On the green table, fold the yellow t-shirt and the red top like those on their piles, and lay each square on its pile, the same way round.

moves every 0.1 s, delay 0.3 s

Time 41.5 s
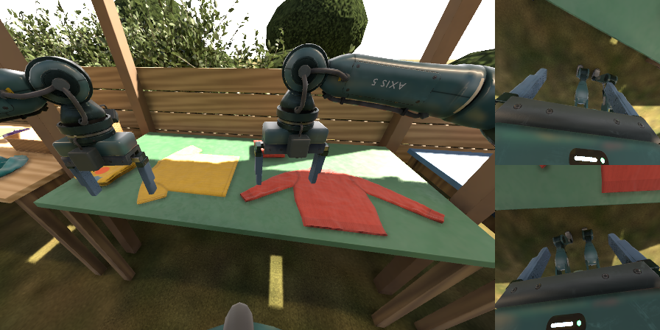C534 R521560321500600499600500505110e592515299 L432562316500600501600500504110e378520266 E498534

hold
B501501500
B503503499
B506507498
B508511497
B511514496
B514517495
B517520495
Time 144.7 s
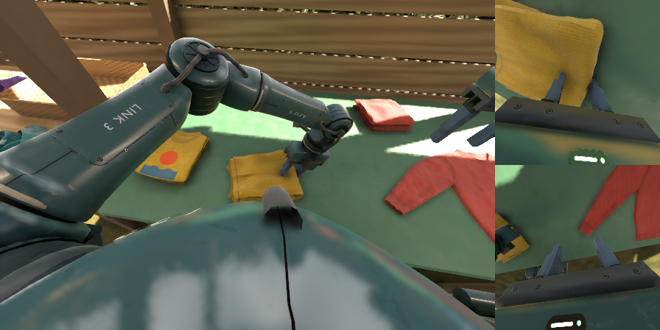C554 R604562309500600500599500486060e633532244 L533614323473596497595527513038e480533314 E509554

L498501500500500501494
hold
L499501499
hold
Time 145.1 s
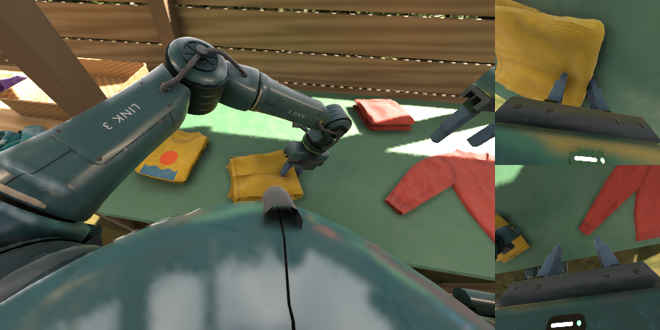C554 R604562309500600500599500486060e633532244 L532614323473596497595527513033e480532314 E509554

L499502499499500500494
hold
L499501500
hold
L499501500500500500495
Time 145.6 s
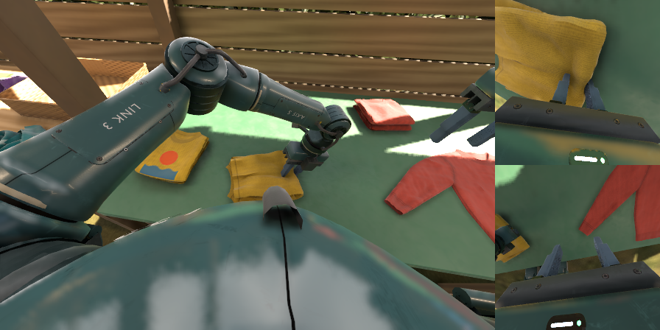C554 R604562309500600500599500486060e633532244 L532614323473596496595527513027e479533314 E509554

L498502500
hold
hold
L499501500500500501494
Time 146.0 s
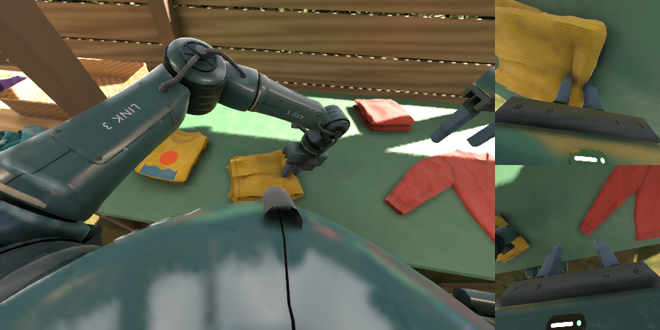C554 R604562309500600500599500486060e633532244 L532614323473596496595527513023e479533314 E509554

L498501500
L499501500
hold
L499502500
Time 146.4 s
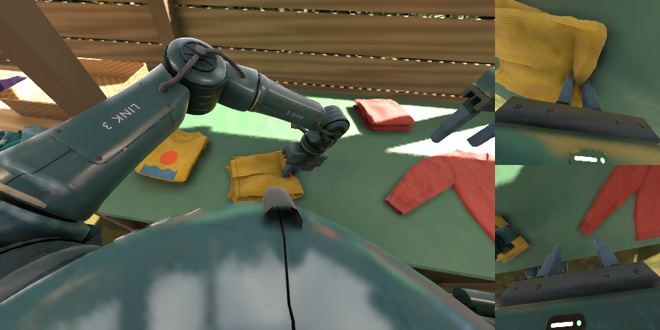C554 R604562309500600500599500486060e633532244 L532615323473596496595528513017e479533314 E509554

hold
L499502500500500500494
hold
L498501500
hold
L499501500500500500496
hold
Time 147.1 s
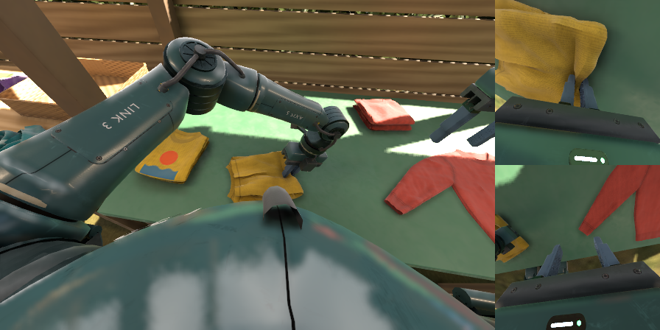C554 R604562309500600500599500486060e633532244 L531615323473596497595527513012e479532314 E509554

L499502500
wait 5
L498502500
hold
hold
L499501500
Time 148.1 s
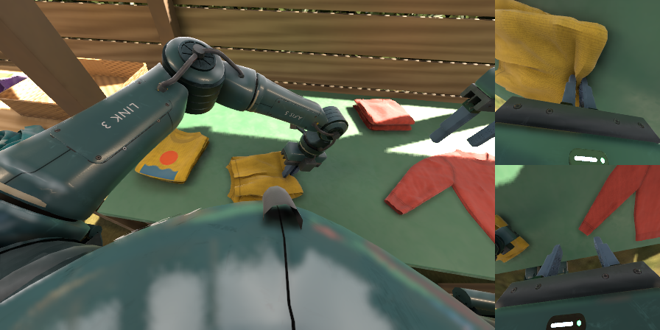C554 R604562309500600500599500486060e633532244 L531615323473596497595527513008e478532315 E509554

hold
hold
L499502500
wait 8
L500501500
hold
L499502500
hold
hold
hold
hold
hold
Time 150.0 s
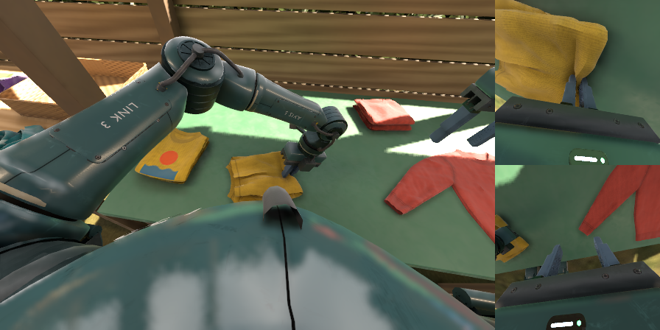C554 R604562309500600500599500486060e633532244 L531615323473596497595527513008e478532315 E509554

hold
L500501500
hold
L499502500
hold
hold
hold
hold
hold
hold
hold
L500501500
hold
L499502500
hold
hold
hold
hold
hold
hold
L500501500
hold
L499502500
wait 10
L499496500
L498491500
L497488500500500499500
L497487500
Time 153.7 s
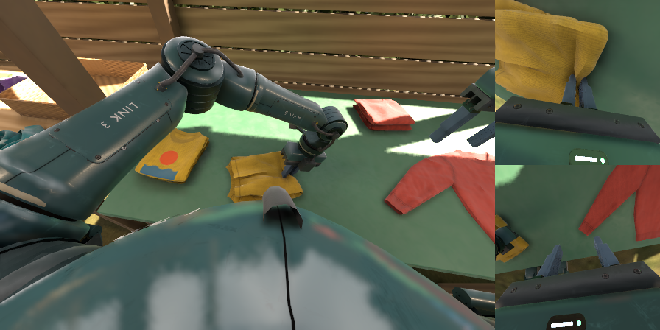C554 R604562309500600500599500486060e633532244 L531615323473596497595527513008e478532315 E509554

L497486500500499499500
L497486499
L496486499500500499500
L494486499500500498500
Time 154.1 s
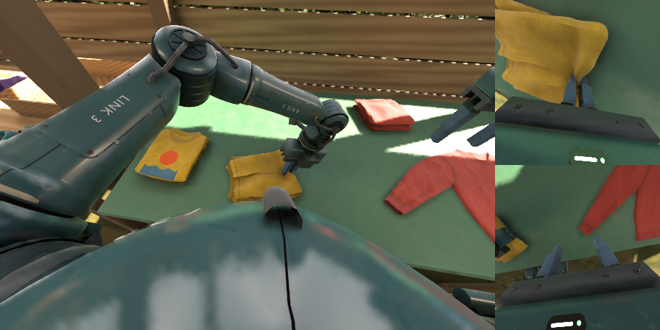C554 R604562309500600500599500486060e633532244 L529610323474596497596526513007e475528316 E509554

L493485499
L493485499500500498500
L492484499500500498500
L490483498500500498500
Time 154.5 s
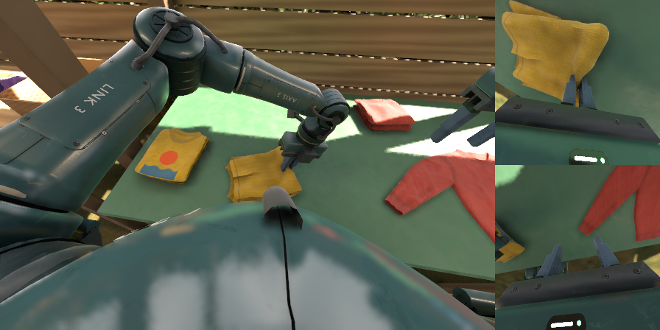C554 R604562309500600500599500486060e633532244 L527603322476597497596524514007e470523317 E509554

L489482498500500498500
L487482498500500498500
L486482498500500498500
L486481498500500498500
